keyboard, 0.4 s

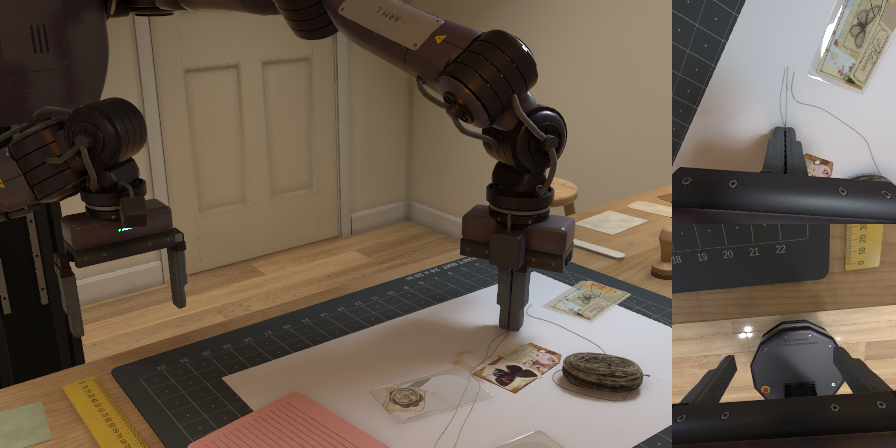R -249 362 749, 0 100 0, -83 0 -56, 110. L 188 369 722, 0 100 0, 87 0 -50, 1. Camera 1135, -1 33 94, 100 3 0

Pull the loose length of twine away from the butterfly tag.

L> a16 r11 w8 q7 z2
